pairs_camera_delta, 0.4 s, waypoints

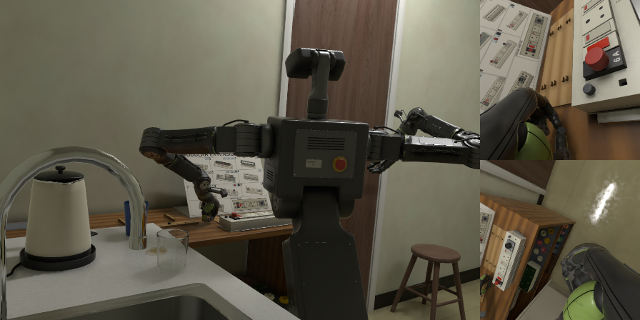R 492 -17 1784, -95 29 -9, 20 82 53, 96, tips 15 -12 123, 21 106 124, 4 106 125, -13 107 122, -28 104 102. L -130 253 1917, -21 95 21, -46 10 -88, 1, tips 17 -34 106, 18 -57 108, 7 -44 67, -10 -41 60, -22 -41 54. Base. Camera 534, 6 -99 -14

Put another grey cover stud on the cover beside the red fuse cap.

R: position x=+0 y=+0 z=+0 rotation rx=+0.3 ry=+0.0 rz=-0.1 thumb thumb_x=+0 thumb_y=+0 thumb_z=+0 index index_x=+0 index_y=+0 index_z=+0 middle middle_x=+0 middle_y=+0 middle_z=+0 ring ring_x=+0 ring_y=+0 ring_z=+0 little little_x=+0 little_y=+0 little_z=+0 | L: position x=+1 y=-19 z=-8 rotation rx=-1.0 ry=-4.7 rz=-3.4 grip=-1 thumb thumb_x=+0 thumb_y=-3 thumb_z=-1 index index_x=+0 index_y=+3 index_z=-1 middle middle_x=+0 middle_y=+0 middle_z=+0 ring ring_x=+0 ring_y=+0 ring_z=+0 little little_x=+0 little_y=+0 little_z=+0 | base forward=+0 left=+0 turn_left=+0.0
